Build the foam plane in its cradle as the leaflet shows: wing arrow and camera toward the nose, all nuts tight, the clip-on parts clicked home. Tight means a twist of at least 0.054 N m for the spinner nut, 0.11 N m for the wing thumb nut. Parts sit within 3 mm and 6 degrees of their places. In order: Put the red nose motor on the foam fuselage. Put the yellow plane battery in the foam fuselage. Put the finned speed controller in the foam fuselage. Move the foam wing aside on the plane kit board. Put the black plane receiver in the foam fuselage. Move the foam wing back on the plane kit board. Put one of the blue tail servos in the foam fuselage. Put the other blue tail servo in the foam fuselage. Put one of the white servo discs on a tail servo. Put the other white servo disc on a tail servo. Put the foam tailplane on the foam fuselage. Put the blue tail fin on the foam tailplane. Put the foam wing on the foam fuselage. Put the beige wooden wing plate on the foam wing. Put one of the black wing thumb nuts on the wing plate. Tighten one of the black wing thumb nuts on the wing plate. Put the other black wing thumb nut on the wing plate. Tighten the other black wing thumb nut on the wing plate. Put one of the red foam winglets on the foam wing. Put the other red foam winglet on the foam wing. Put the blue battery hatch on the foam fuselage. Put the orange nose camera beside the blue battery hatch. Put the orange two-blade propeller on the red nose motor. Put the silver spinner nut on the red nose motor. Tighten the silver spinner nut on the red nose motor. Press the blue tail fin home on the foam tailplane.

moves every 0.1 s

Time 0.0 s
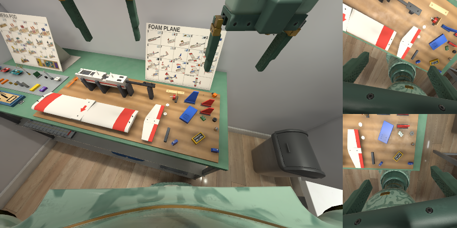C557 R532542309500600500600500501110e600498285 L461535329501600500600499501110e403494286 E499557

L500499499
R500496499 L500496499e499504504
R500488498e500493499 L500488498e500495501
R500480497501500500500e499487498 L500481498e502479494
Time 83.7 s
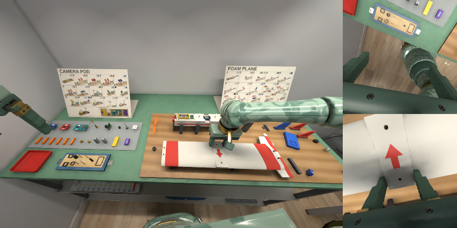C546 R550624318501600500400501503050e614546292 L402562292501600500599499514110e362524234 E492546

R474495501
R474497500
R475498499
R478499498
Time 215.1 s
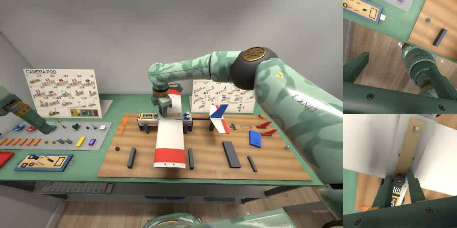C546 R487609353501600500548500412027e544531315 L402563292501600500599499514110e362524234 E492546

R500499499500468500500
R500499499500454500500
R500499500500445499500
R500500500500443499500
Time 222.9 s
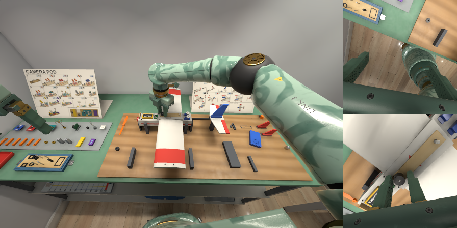C546 R487609353501600500586499449027e545535315 L402563292501600500599499514110e362524234 E492546

R500499500501443500500
R500500499500442500500
R500499500500442500500
R500500500500442500500
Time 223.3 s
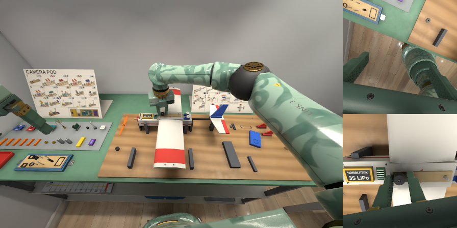C546 R487609353501600500595499531027e547540316 L402563292501600500599499514110e362524234 E492546

R500500500500443500500
R500500499500443500500e502508500
R500499499501443500500
R500499500501442500500
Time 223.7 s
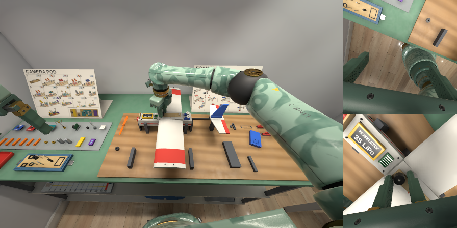C546 R487609353501600500541500591027e548544316 L402563292501600500599499514110e362524233 E492546

R500499500500442500500
R501500499500443499500
R500500499501443500500
R500499500500443500500
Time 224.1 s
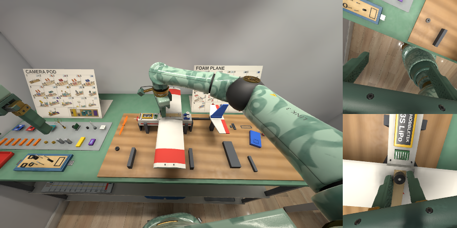C546 R487609353501600500459500591027e548549315 L402562292501600500599499514110e362524233 E492546

R501499500500442500500
R500500499500442500500e500506499
R500500500501442500500
R500499500501443500500
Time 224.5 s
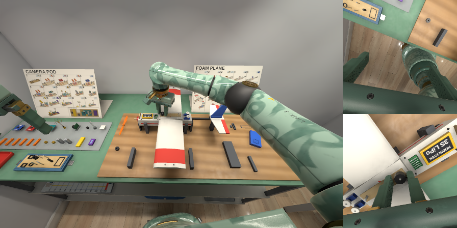C546 R487609353501600500408501539027e548552315 L402562292501600500599499514110e362524233 E492546

R500499499500443500500
R500499500500443500500
R500500500501442500500
R500500500501442500500
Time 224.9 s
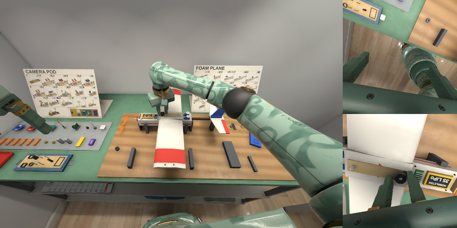C546 R487608353501600500415501448027e547556314 L402562292501600500599499514110e362524233 E492546

R500500499500445500500
R500499499500455500500
R500499499500468500500
R500499500500484500500
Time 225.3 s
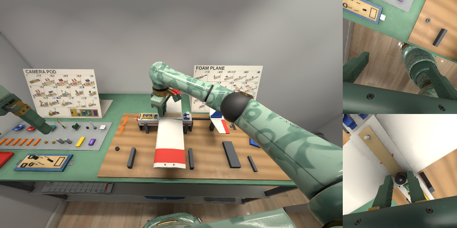C546 R487608353501600500465500406027e546559313 L402562292501600500599499514110e362524233 E492546

R501500500500495500500
hold
hold
R500499500500500500487
